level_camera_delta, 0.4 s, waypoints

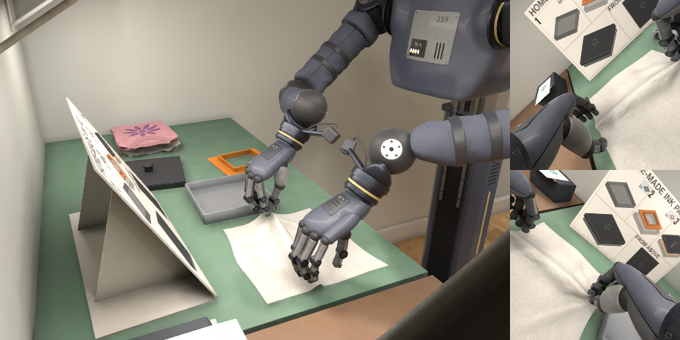R 20 439 808, 0 100 0, -88 0 -47, 0, tips 13 43 124, 20 54 126, 4 58 123, -13 51 121, -27 53 109. L 101 445 620, 0 100 0, 95 0 31, 45, tips 15 -17 124, 21 -77 125, 4 -77 125, -13 -77 121, -28 -79 109. Camera 483, -1 40 92, 100 2 0

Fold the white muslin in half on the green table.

R500500500500500500500t503517493i499487495m500500500r500501500l500500500 L494525508500499500499t500500500i500500500m500501500r500500500l500500500
